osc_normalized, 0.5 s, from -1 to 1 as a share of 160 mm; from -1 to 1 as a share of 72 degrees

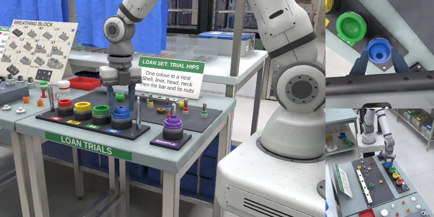R 511 126 65, 1 0 -100, -51 -86 0, 48. Camera -105 752 359, 57 -76 -32, -80 -60 2

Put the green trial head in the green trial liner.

[0.361, -0.353, 0.168, 0.000, 0.000, 0.000, 0.12]
